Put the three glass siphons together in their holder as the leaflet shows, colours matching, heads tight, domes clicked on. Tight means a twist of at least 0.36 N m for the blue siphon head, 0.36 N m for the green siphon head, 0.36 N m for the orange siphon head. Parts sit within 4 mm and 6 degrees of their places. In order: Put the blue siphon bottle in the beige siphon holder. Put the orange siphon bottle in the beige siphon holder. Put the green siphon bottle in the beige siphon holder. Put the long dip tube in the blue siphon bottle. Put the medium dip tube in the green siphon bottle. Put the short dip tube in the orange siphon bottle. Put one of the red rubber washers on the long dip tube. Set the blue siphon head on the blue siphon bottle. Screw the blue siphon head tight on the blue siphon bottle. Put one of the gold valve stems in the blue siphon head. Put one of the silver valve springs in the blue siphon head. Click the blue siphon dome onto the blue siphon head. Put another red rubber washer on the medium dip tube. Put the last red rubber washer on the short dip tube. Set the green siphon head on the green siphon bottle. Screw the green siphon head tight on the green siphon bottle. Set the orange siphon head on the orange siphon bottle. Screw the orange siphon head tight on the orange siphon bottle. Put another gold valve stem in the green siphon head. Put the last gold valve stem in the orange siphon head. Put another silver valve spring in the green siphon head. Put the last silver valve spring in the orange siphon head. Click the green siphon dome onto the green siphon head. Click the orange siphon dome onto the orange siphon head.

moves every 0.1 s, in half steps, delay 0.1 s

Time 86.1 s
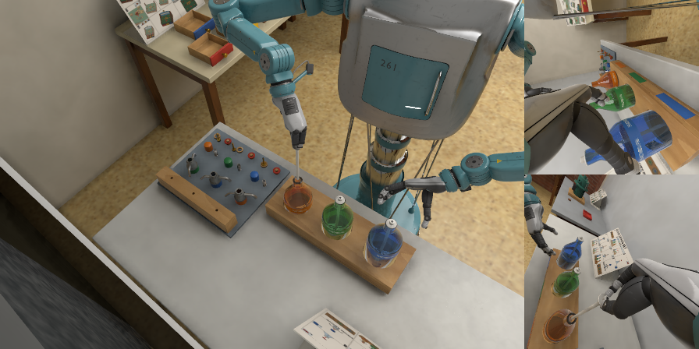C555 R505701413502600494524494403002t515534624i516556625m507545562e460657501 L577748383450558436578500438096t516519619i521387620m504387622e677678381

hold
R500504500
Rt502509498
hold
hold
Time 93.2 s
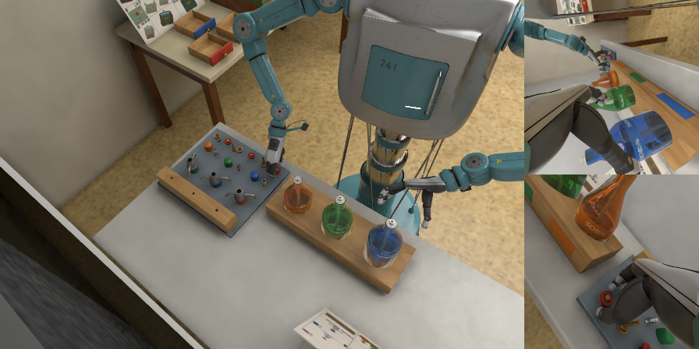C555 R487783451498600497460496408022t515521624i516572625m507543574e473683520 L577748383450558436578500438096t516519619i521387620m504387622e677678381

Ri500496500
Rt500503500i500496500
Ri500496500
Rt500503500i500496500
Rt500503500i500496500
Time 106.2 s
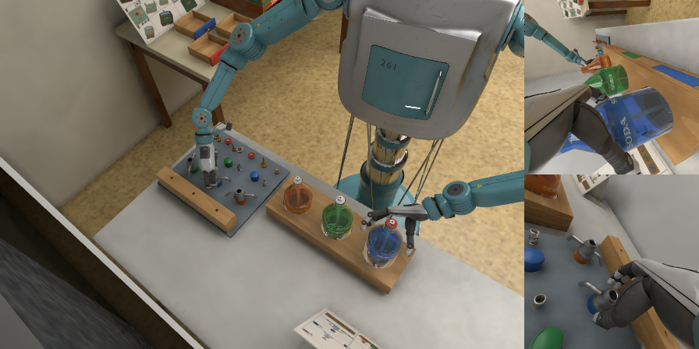C555 R432779442500600498497498400058t515510624i523583625m506583625e473689502 L564755366450558436578500438096t516519619i521387620m504387622e665684378

R500522500
R500510500
R500504500
hold
Rt500503500i500497500m500497500 Lt500497502i500504502m500503502
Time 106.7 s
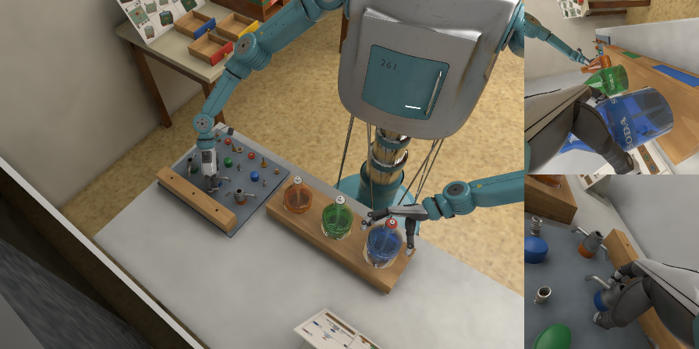C555 R432783442500600498497498400058t515510624i523583625m506583625e475691499 L564755366450558436578500438096t516519619i521387620m504387622e665684378

Rt500505500i500495500m500495500 Lt500495503i500506503m500505503
Rt500505500i500495500 Li500506503m500506503
Rt500505500i500495500m500495500 Lt500495502i500505502m500506502
Rt500504500i500495500m500495500 Lt500496502i500504502m500506501
Rt500504500i500495500m500495500 Lt500496502
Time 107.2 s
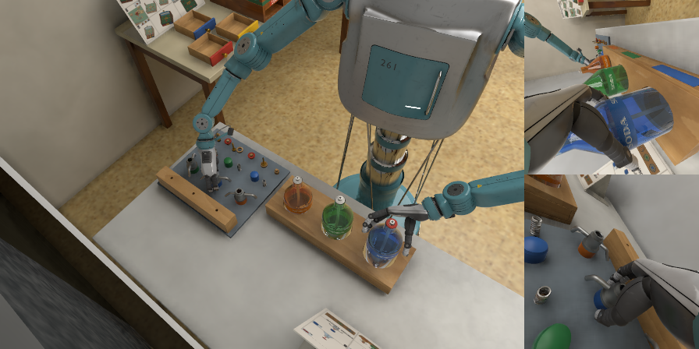C555 R432783442500600498497498400045t515517624i523576625m506576625e474691499 L564755366450558436578500438096t516513623i521395624m504395625e665684378

Rt500504500i500495500m500495500 Lt500497501i500502501m500506500
Rt500504500i500495500m500495500 Lt500496501i500499500m500505500
Rt500504500i500495500m500495500 Lt500496501m500505500
Rt500499500i501500500m500498500 Lt500498501m500506501
Rt500509498i500496499m500497499 Lt500492502i500505501m500502500
Rt501520495i499491498m500493497 Lt500482504i500511503m500505500
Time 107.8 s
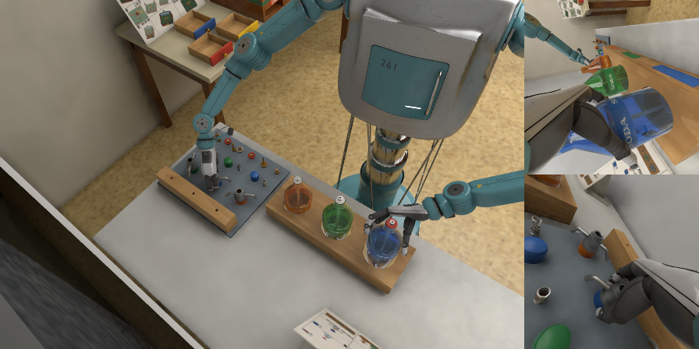C555 R432783442500600498497498400036t515520624i524571625m506571625e474691499 L564755366449558436578500438096t515511623i521396625m504401625e665684378

Rt502527493i498487497m500489496 Lt500472504i500517504m500508500
Lt501469505i499517504m500509501
Rt502519496i499489498m500491497 Li499517504m500510501
Rt502518496i499490498 Li499517503m500510500
Lt500475503
hold
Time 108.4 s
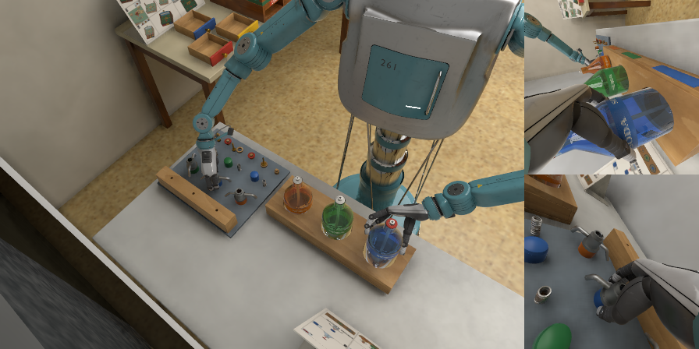C555 R432783442500600498497498400035t515521624i524571625m506570625e474691499 L564755366449558436578500438089t516505625i521400626m504402626e665684378

hold
R498482499
R500462497e477464535
R506438495t502519495i498489497e466444550
R518424488e467432553
R539418477t502522494i498488497m499490497e470426548 Lt499475503i499513503m500511500
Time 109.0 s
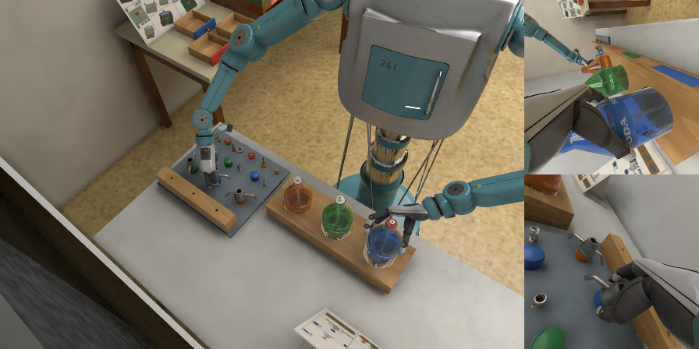C555 R433774441500600499497499400034t516521624i524571625m506570625e469681508 L564755366449558436578500438089t516505625i521400626m504402625e665684378

R559420463t502525494i499487497m499489497e472426532
R574426455t502526493i499486497m500488496
R580434451
R585440450
R586446449
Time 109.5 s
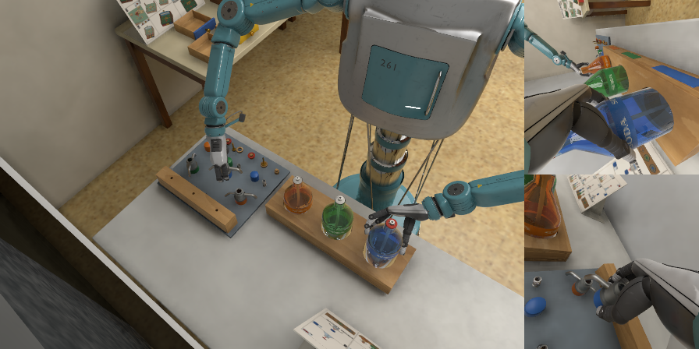C555 R450755431499600499497499400034t516522624i524571626m507570625e463665512 L564755366449558436578500438091t516506625i521398626m504402626e665684378

R587450447
R589450446
R589454446 Lt499475503m501510500
R587456447
R589458446
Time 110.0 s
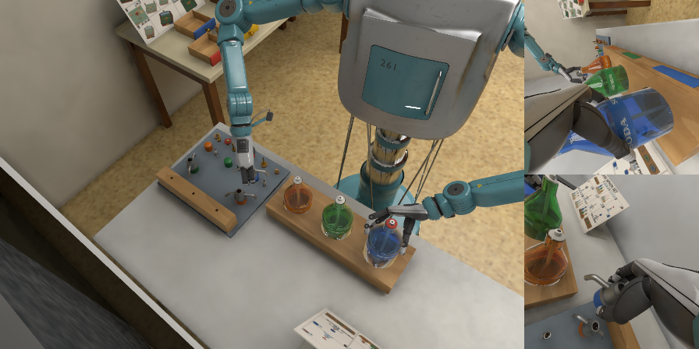C555 R473742418500600499497499400034t516522624i524570626m507570625e463668508 L564755366449558436578500438091t516506625i521398626m504402626e665684378

R589458446
R591460445
R591462445e508526431
R591464445498500499500e512524422
R591464445e518524417
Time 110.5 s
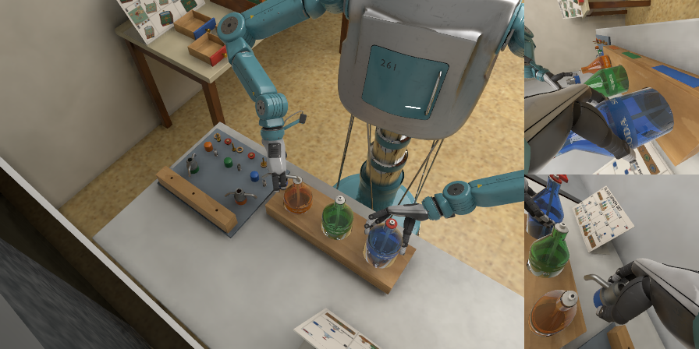C555 R499731402500600498497498400034t516522624i524570626m507570625e465675491 L564755366449558436578500438091t516506625i521398626m504402626e665684378

R593466446e526526413
R593466446e532520407
R593468446
R591466445 Lt498476502i499516503
R591468445
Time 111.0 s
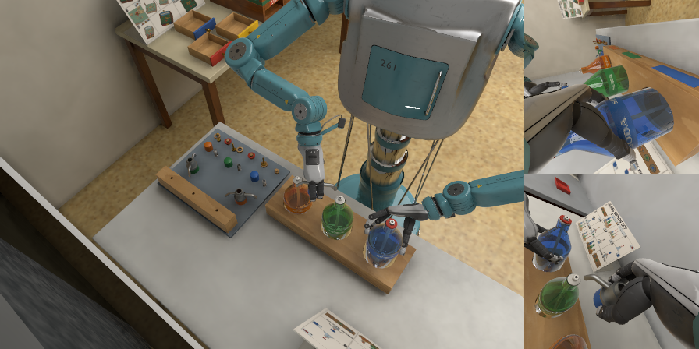C555 R524723388500600498497498400034t516522624i524570626m507570625e474680468 L564755366449558436578500438090t516505625i521399626m504402626e665684378

R593468446
R594470445500500500500
R594470445e570490413
R594470445e574484418
R592472448e577484427
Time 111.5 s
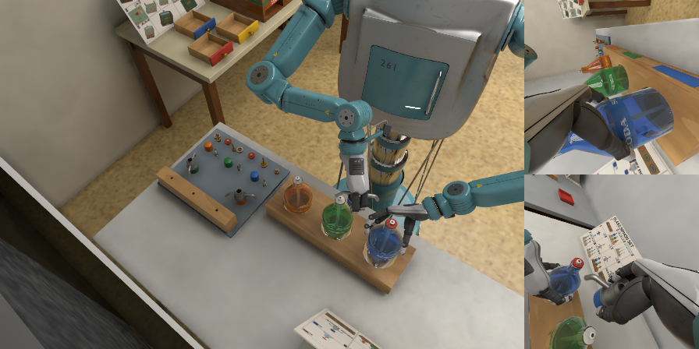C555 R548715374500600499496499400034t516522624i524570626m507570625e492679445 L564755366449558436578500438089t515505625i521401626m504402626e665684378

R582476455e574486442
R566482464e562486456
R542492476
R521502488
R506504495
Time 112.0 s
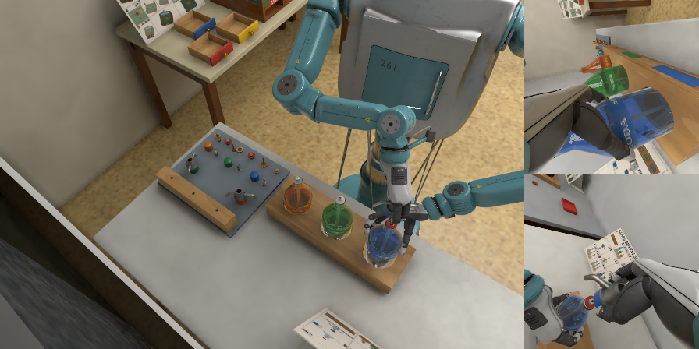C555 R563712366500600499496499400034t516522624i524570626m507570625e506677435 L564755366449558436578500438089t515505625i521401626m504402626e665684378

Rt503526493i497486496
hold
hold
R498512499500502500500
R498526499
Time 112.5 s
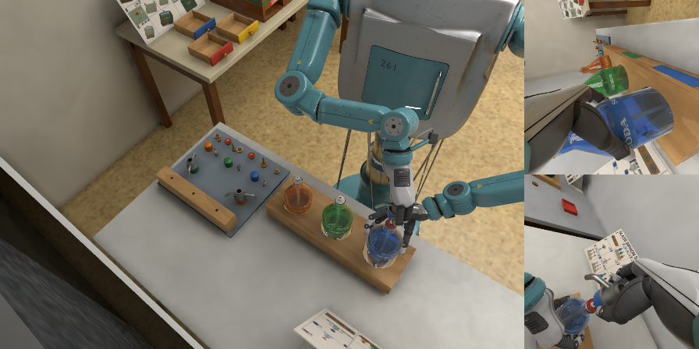C555 R563712366500600498496498400034t516521624i523571625m507570625e506678435 L564755366449558436578500438089t515505625i521401626m504402626e665684378

R498536499
R498538499
R498534499
R500526500
R500512500
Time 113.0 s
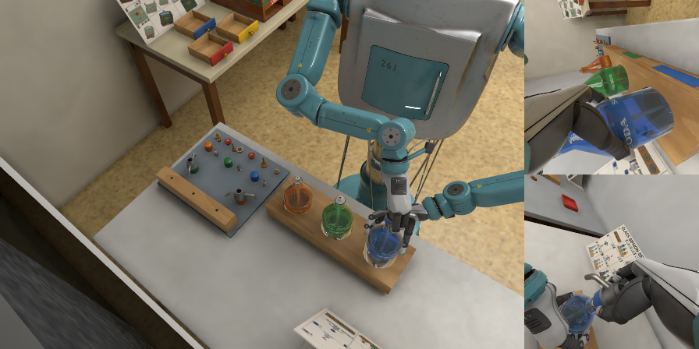C555 R563721365500600499496499400034t517521624i523571625m507570625e507682437 L564755366449558436578500438089t515505625i521401626m504402626e665684378

R500504500
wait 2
Li500512502m501511500
R500500500
R500506500
R500510500
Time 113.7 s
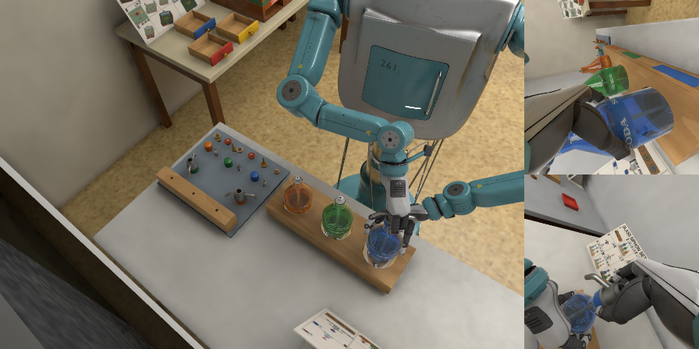C555 R563723365500600499496499400034t517521624i523571625m507570625e507682437 L564755366449557436578500438088t515505625i521401626m505402625e665684378

R500510500
R500510500t501526492i499486496
R500510500
R500510500
R500508500
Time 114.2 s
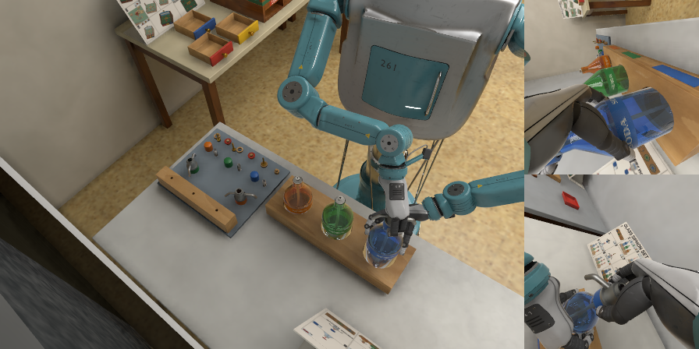C555 R563726365500600499496499400034t516521624i524570625m507570625e508684438 L564755366449557436578500438088t515505625i521401626m505402626e665684378

R500506500
hold
hold
R500504500500514500500
R500504500500530500500
R500506500500538500500e527496487
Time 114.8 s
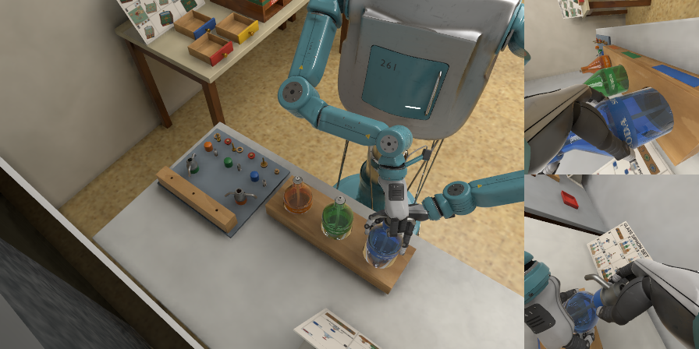C555 R563727365500600498489498401034t515521624i524570625m507569625e510685438 L564755366449557436578500438088t515505625i521401626m505402626e665684378

R500504500500540500500e522480479
R500504500502540501500e520470475
R500504500502540501500
R500504500500540500500e532486483
R499504502500540500500t505526493e530482482
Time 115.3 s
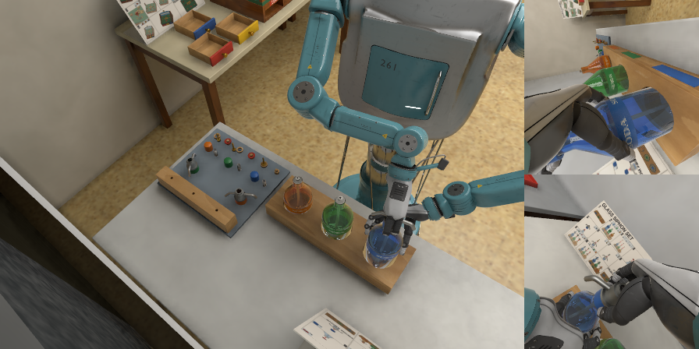C555 R563727365500600499453499412034t514521624i524570625m507570625e516680433 L564755366449557436578500438088t515505625i521401626m505402626e665684378

R499504502500540500500
R500506500502536501500t504520496i499490498m499492498
R500506500502524501500t501507499i500497499m500497499
Rt499500500i500501500m500501500
Rt499499500i500501500m500501500
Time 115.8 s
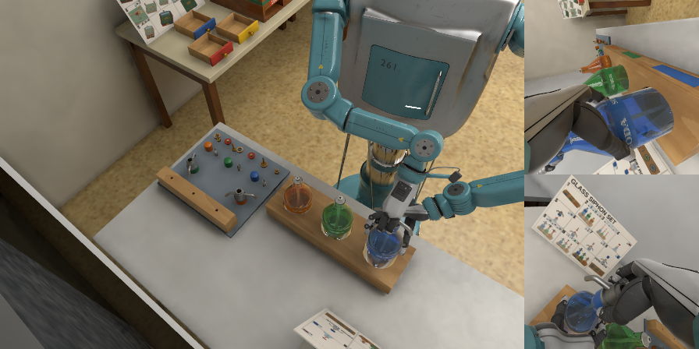C555 R563727365499600499433499426035t514520624i524570625m506570625e523679430 L564755366449557436578500438088t515505625i521401626m505402626e665684378

Rt500499500i500502500m500502500
Rt500498500i500502500m500502500
Rt501495500i500506500m500506500
Rt501490500i499511500m500511500
Rt501487500i499515500m500515500
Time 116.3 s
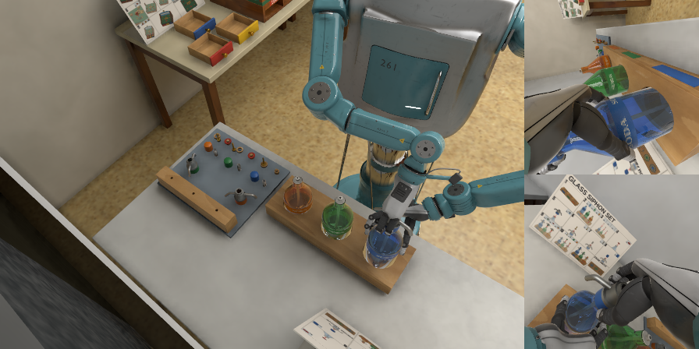C555 R563727365499600499433499426045t514516624i524575625m506575625e523679430 L564755366449558436578500438088t515505625i521401626m505402626e665684378

Rt501484500i500517500m500517500
Rt501484500i500516500m500518500
Rt501483499i500514500m500518500
Ri500509500
hold
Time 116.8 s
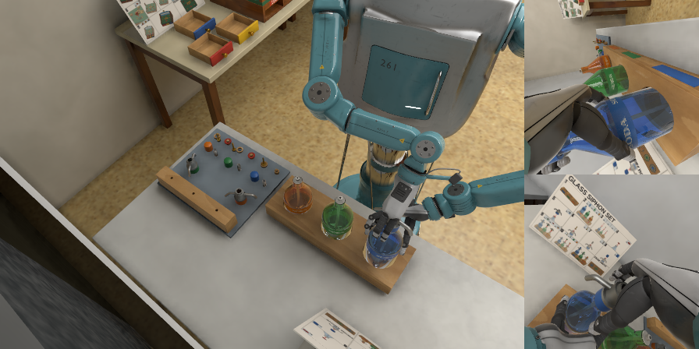C555 R563727365499600499433499426095t515491624i524601625m507602625e523679430 L564755366449557436578500438088t515505625i521401626m505402626e665684378

Ri500504499m500502500
hold
Lt499478503m500511501
hold
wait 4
R514488478491490506500e510484490
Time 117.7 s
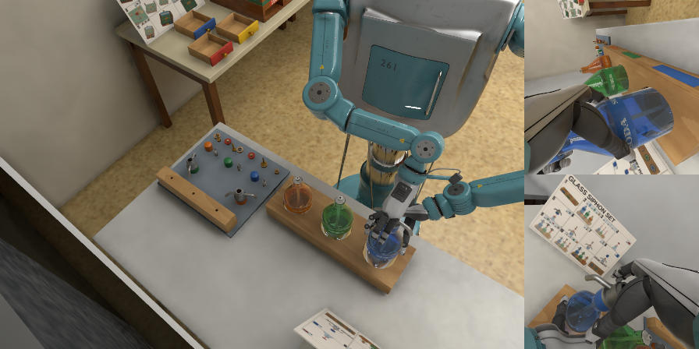C555 R563727365499600499433499426096t515488623i524606624m507606625e523679430 L564755366449557436578500438089t515506625i521401626m504402626e665684378

R525474452482478514500
R517462428478474516500 Li498511502m500512500
R497462416479474515500
R473476421484474508500
R454492437493472503500
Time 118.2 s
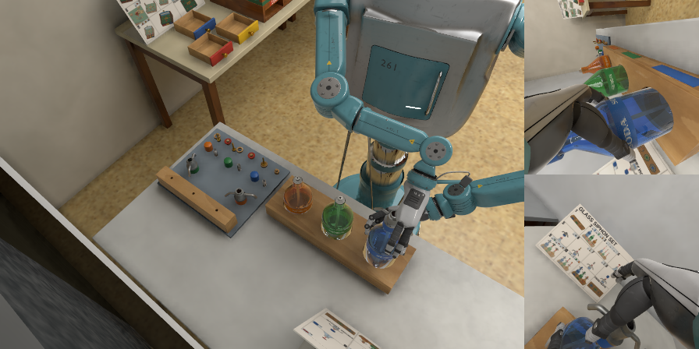C555 R565720349490598484449480416096t515488623i524606624m507606625e527672427 L564755366449557436578500438089t515505625i521401626m504402626e665684378

R437498467497474500500e435488508
R432500495498474499500
R440502528498474499500t499503501
R457502553500472500500t497503501
R488502571500472500500
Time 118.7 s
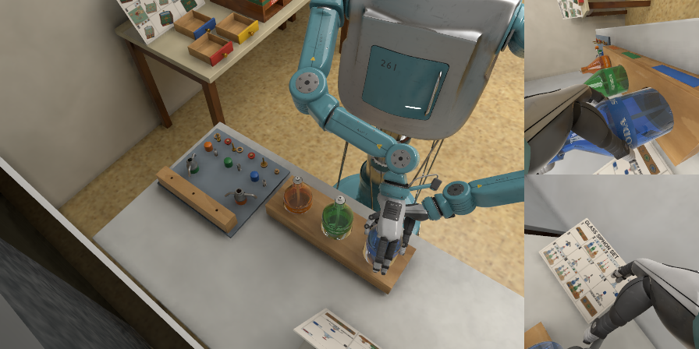C555 R551720347494598479470478407096t518488623i524606624m507606625e506671432 L564755366449558436578500438089t515505625i520400626m504402626e665684378

R521502574503474500500t496500500
R553504563503474500500t496498499e481502513
R576502542503474500500t498496499e508500496
R585502509500478500500t500495498e537500480
R581502480500484500500t502495499e557500472
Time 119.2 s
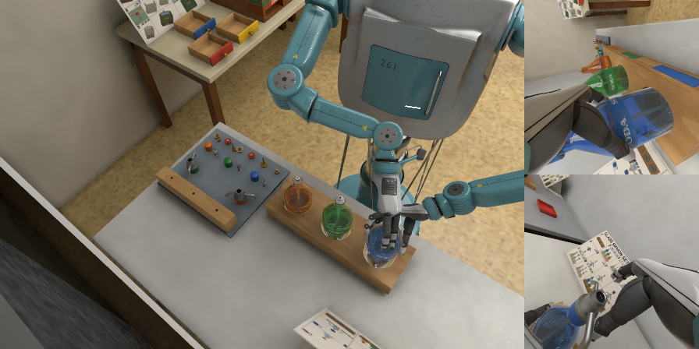C555 R564720361499598479495479402096t511489623i524606624m507606625e503672434 L564755366449558436578500438089t515505625i520401626m504402626e665684378

R561500450t504497499e564494470
R536500433501498498500
R499500426t505501501
R470500429t504503502
R440500449t503505502
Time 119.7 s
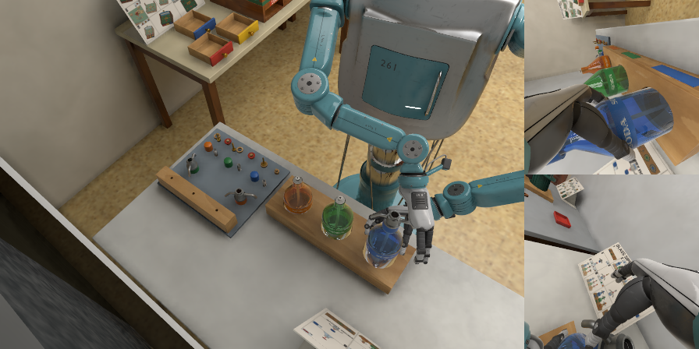C555 R570720345500598480498480402096t516484622i524606624m507606625e516670428 L564755366449557436578500438089t515505625i520400626m504402626e665684378

R426500476t501505502
R421500507t498505502e438494522
R431502537t497504501e427498529 Lt498479502i500511502
R455502562t495502500e427504536
R482502576t494499500e441510534
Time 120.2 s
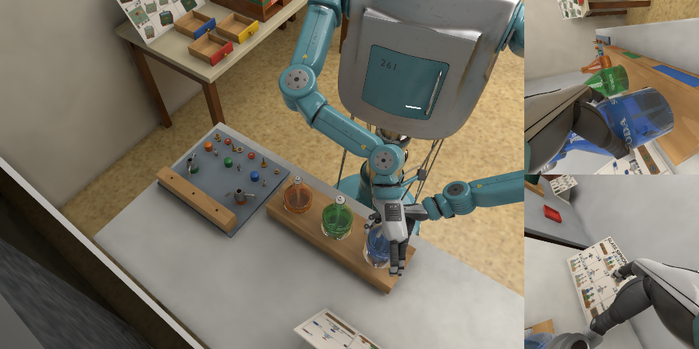C555 R554720349500598479498479402096t519492624i524606624m507606625e502670434 L564755366449558436578500438089t515505625i521401626m504402626e665684378

R516502573t495497499e469512522
R547504561t496495499e500514507
R569502535t498495498e532512486
R579502507t500495498e553508474
R570502474t503495499e568502468
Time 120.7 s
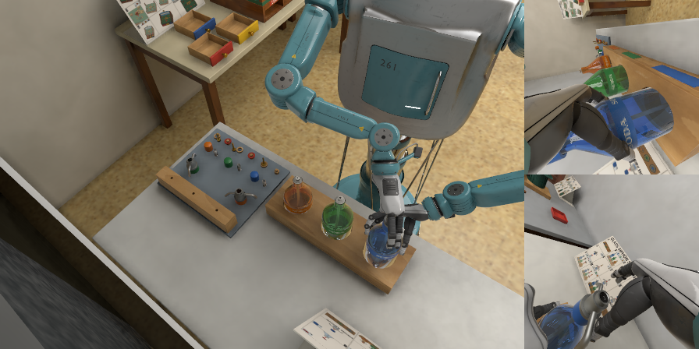C555 R563721361500598479498479402096t511490623i524606624m507606625e503673434 L564755366449558436578500438088t515505625i521401626m504402626e665684378

R557500448e569494469
R529500429t506499500
R498500424
R462500433t505503501
R439500451t503504502
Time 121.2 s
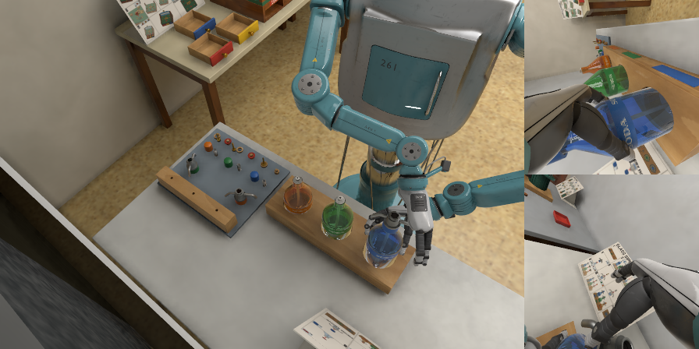C555 R571721346500598480498480402096t516484621i524606624m507606625e517671428 L564755366449557436578500438088t515505625i521401626m504402626e665684378

R424500482t501504502
R422500513t498505502e435496522
R437502543t496505501e423498531
R459502564t494503500
R491502575t494500499 Lt500479503
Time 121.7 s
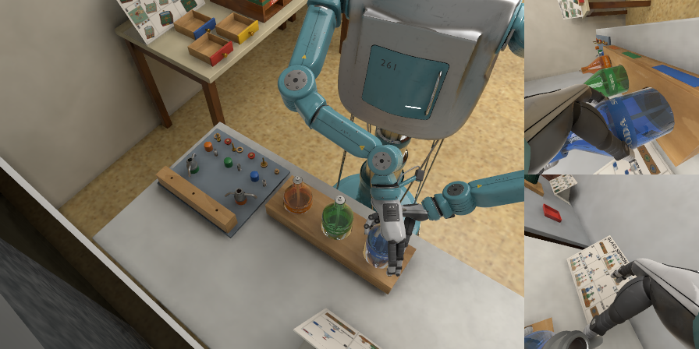C555 R554721349500598478498478402096t518493624i524606624m507606625e501671434 L564755366449558436578500438088t514505625i521401626m504402626e665684378

R521502574t495497499
R552502557t497495498
R571502534
R576502501e555502471
R568502478e563496467
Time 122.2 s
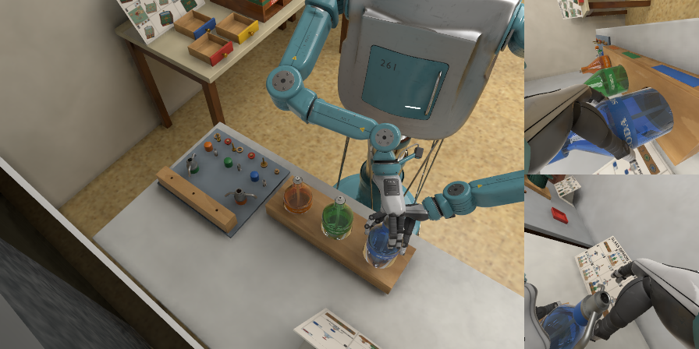C555 R566722361500598479498479402096t511490622i524606624m507606625e504674435 L564755366449558436578500438089t515505625i521401626m504402626e665684378

R549500466t503499500
R529500467t505501501
R511498478t505503501
Rt505504501
Rt504505501
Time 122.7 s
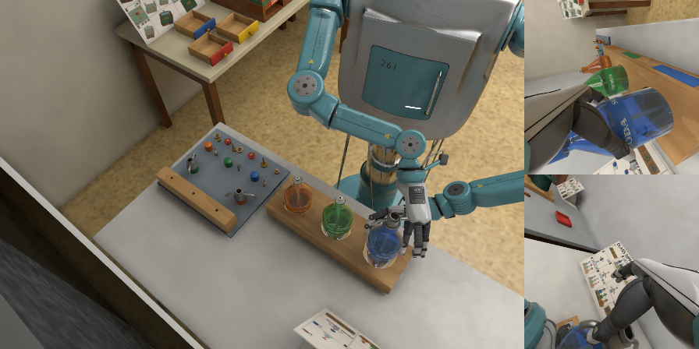C555 R573722355500598479498479402096t515488622i524606624m507606625e513674431 L564755366449557436578500438089t515505625i521401626m504402626e665684378

hold
hold
hold
hold
R500500497
R501500491
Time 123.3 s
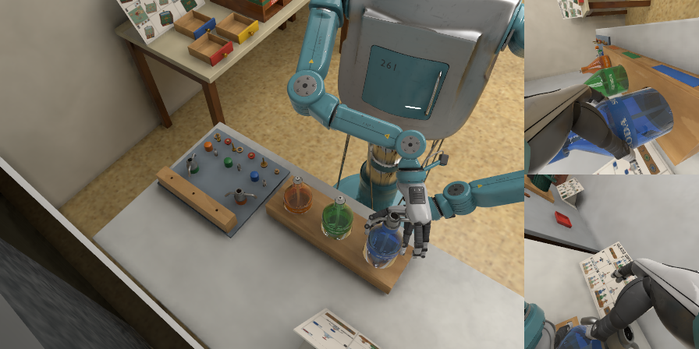C555 R573722355500598479498479402096t517491623i524606624m507606625e513674431 L564755366449557436578500438089t515505625i521401626m504402626e665684378

R503500490t500502500
R504500488
R502500487
R501500486t500501501
R499500487
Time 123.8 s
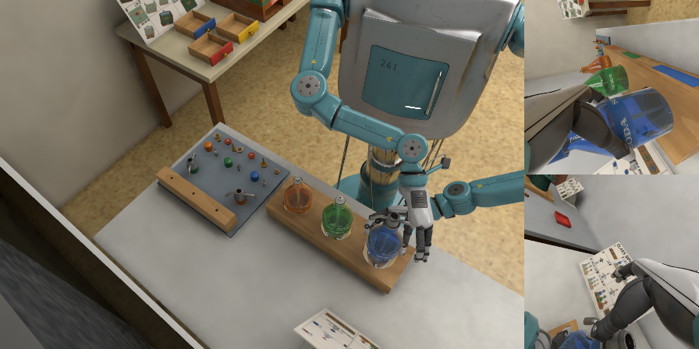C555 R573722352500598479498479402096t516490622i524606624m507606625e515673430 L564755366449557436578500438089t515505625i521401626m504402626e665684378

R498500489
R497500488t500504501
R497500488
R497500488
R495502486t499504501
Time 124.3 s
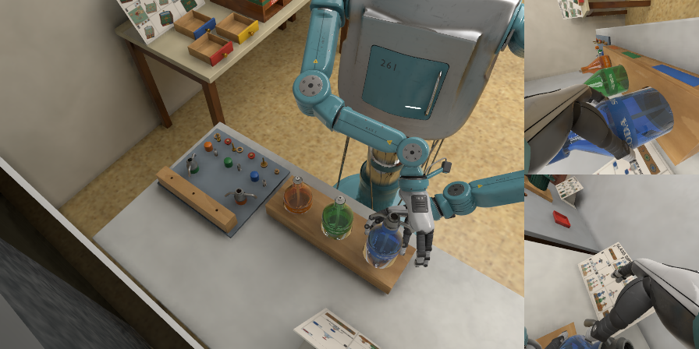C555 R573722349500598479498479402096t516489622i524606624m507606625e516673429 L564755366449557436578500438089t515506625i521401626m504402626e665684378

R502500501 L500500500500500500500
hold
hold
hold
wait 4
R505506514504504501500t499509503i500498501m500498500
